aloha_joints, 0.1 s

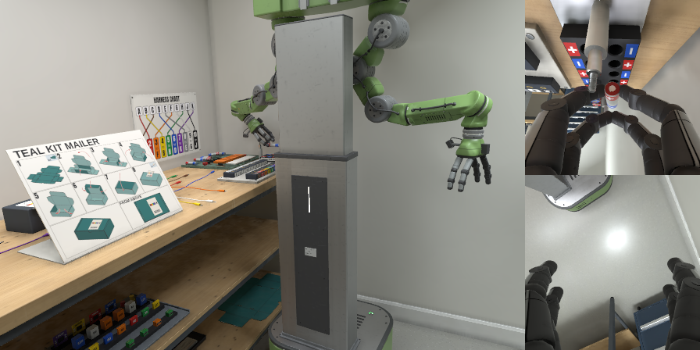R joints 98 -44 65 77 138 122 68, 40 -478 37, 0 0 -100, 89 -46 0, 126, tips 18 -74 147, 18 74 147, -18 74 147, -18 -74 147. L joints 62 15 51 17 103 -164 -151, 353 480 102, 12 -68 -72, 98 18 0, 11, tips 19 13 145, 18 -14 145, -18 -5 145, -18 4 145. Torso joints 819. Base. Camera -1335 -569 370, 82 54 -22, 54 -84 -5
[1.080, 0.270, 0.897, 0.303, 1.806, -2.864, -2.640, 0.09, 0.019, 0.013, 0.145, 0.018, -0.014, 0.145, -0.018, -0.005, 0.145, -0.018, 0.004, 0.145, 1.714, -0.769, 1.140, 1.340, 2.411, 2.121, 1.181, 1.00, 0.018, -0.074, 0.147, 0.018, 0.074, 0.147, -0.018, 0.074, 0.147, -0.018, -0.074, 0.147, 0.819, 0.000, 0.000, 0.000]

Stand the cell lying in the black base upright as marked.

[1.080, 0.264, 0.935, 0.274, 1.816, -2.874, -2.629, 0.00, 0.019, -0.015, 0.128, 0.018, 0.026, 0.118, -0.018, 0.033, 0.115, -0.018, -0.033, 0.115, 1.714, -0.769, 1.140, 1.340, 2.411, 2.121, 1.181, 1.00, 0.018, -0.074, 0.147, 0.018, 0.074, 0.147, -0.018, 0.074, 0.147, -0.018, -0.074, 0.147, 0.819, 0.000, 0.000, 0.001]
